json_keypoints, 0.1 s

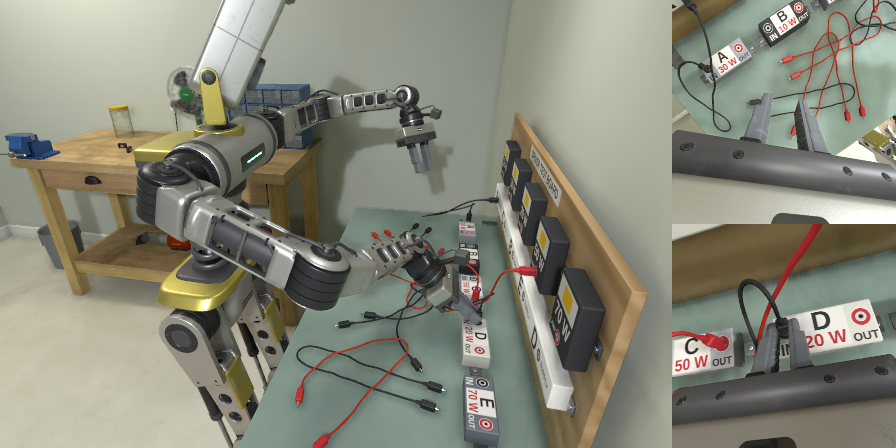R 594 -30 901, 73 0 -69, 0 -100 0, 12. L 453 390 1082, 30 -31 -90, -72 -70 0, 27. Base. Camera 491 -785 1474, -22 87 -44, 97 24 -3
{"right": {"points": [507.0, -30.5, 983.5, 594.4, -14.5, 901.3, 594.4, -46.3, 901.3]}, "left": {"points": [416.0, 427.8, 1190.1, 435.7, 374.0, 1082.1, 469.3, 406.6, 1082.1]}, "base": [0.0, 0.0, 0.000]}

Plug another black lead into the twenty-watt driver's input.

{"right": {"points": [507.0, -30.5, 985.5, 594.3, -20.4, 903.2, 594.4, -40.4, 903.2]}, "left": {"points": [415.5, 427.9, 1190.6, 435.4, 374.1, 1082.6, 469.0, 406.7, 1082.7]}, "base": [-0.2, -0.1, 0.000]}
